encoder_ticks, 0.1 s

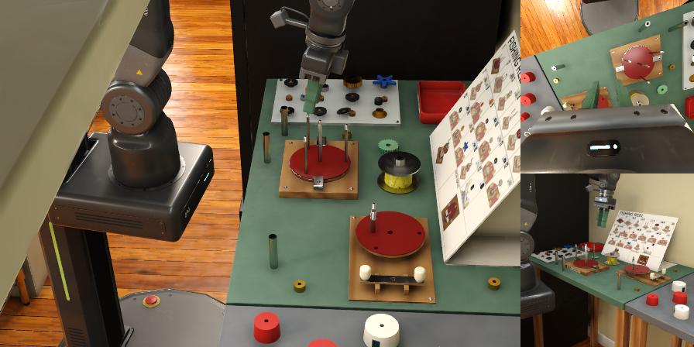R joints -3 17 89 0 84 4, 434 -47 236, -17 0 -98, 2 100 -1, 29. Torso joints 464. Base. Camera 729 -1367 1041, -24 78 -58, 96 26 -4
2018,2240,3059,2051,3007,2093,29,464,0,0,2048

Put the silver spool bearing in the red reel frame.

1937,2252,3073,2080,3029,2174,29,464,0,0,2048
